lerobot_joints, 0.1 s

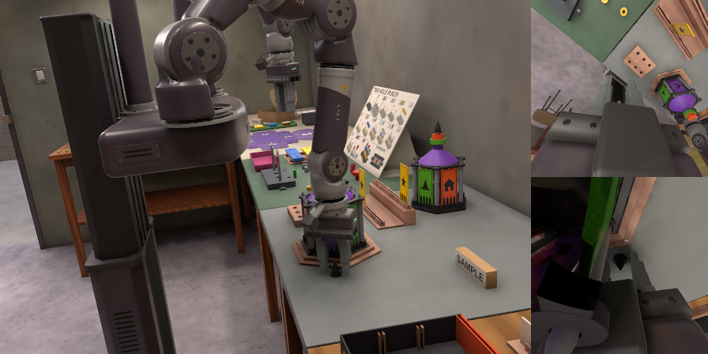R joints -17 45 58 87 0 -11 -42, 291 -117 19, 0 0 -100, 85 -52 0, 36. L joints 32 5 26 124 0 25 -1, 292 331 298, 0 0 -100, 52 -85 0, 26. Torso joints 852. Base. Camera 84 -974 475, 9 96 -27, 99 -13 -11
{"right_j1.pos": -17.2, "right_j2.pos": 45.5, "right_j3.pos": 58.3, "right_j4.pos": 87.5, "right_j5.pos": 0.2, "right_j6.pos": -11.2, "right_j7.pos": -41.6, "right_grip.pos": 38, "left_j1.pos": 31.7, "left_j2.pos": 4.7, "left_j3.pos": 26.1, "left_j4.pos": 124.1, "left_j5.pos": 0.3, "left_j6.pos": 25.2, "left_j7.pos": -0.6, "left_grip.pos": 28, "t1.pos": 852.0, "forward.pos": 0.0, "left.pos": 0.0, "turn_left.pos": 0.0}

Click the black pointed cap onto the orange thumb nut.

{"right_j1.pos": -17.4, "right_j2.pos": 46.5, "right_j3.pos": 58.5, "right_j4.pos": 86.6, "right_j5.pos": 1.2, "right_j6.pos": -11.8, "right_j7.pos": -42.5, "right_grip.pos": 38, "left_j1.pos": 31.8, "left_j2.pos": 4.6, "left_j3.pos": 26.1, "left_j4.pos": 124.2, "left_j5.pos": 0.4, "left_j6.pos": 25.1, "left_j7.pos": -0.7, "left_grip.pos": 28, "t1.pos": 852.2, "forward.pos": -0.1, "left.pos": 0.0, "turn_left.pos": 0.0}
